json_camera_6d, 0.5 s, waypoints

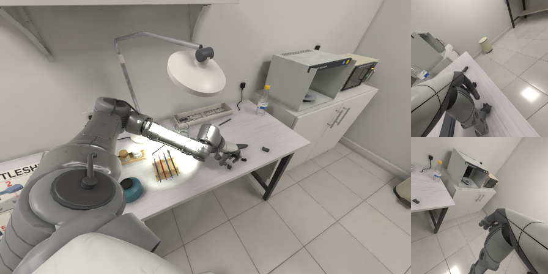R 560 72 325, 0 75 66, 57 -54 62, 104, tips 9 -10 133, 25 112 135, 7 113 135, -11 113 131. L 118 130 756, 0 75 66, -93 24 -27, 17, tips 16 -28 122, 18 -74 124, 7 -47 80, -11 -43 71. Base. Head 34 41. Camera 627, 0 -75 -66
{"right": {"position": [0.560, 0.072, 0.325], "rotation": [-0.825, -0.373, 0.425, 0.565, -0.545, 0.619], "gripper": 0.104, "thumb": [0.009, -0.010, 0.133], "index": [0.025, 0.112, 0.135], "middle": [0.007, 0.113, 0.135], "ring": [-0.011, 0.113, 0.131]}, "left": {"position": [0.118, 0.130, 0.756], "rotation": [0.364, 0.614, -0.701, -0.931, 0.239, -0.274], "gripper": 0.017, "thumb": [0.016, -0.028, 0.122], "index": [0.018, -0.074, 0.124], "middle": [0.007, -0.047, 0.080], "ring": [-0.011, -0.043, 0.071]}, "base": [0.000, 0.000, 0.000], "head": [0.602, 0.720]}

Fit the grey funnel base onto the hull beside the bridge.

{"right": {"position": [0.560, 0.072, 0.325], "rotation": [-0.825, -0.373, 0.425, 0.565, -0.545, 0.619], "gripper": 0.104, "thumb": [0.009, -0.010, 0.133], "index": [0.025, 0.112, 0.135], "middle": [0.007, 0.113, 0.135], "ring": [-0.011, 0.113, 0.131]}, "left": {"position": [0.117, 0.147, 0.770], "rotation": [0.364, 0.614, -0.700, -0.932, 0.240, -0.273], "gripper": 0.017, "thumb": [0.016, -0.028, 0.123], "index": [0.018, -0.074, 0.124], "middle": [0.007, -0.047, 0.080], "ring": [-0.011, -0.043, 0.071]}, "base": [0.000, 0.000, 0.000], "head": [0.601, 0.720]}
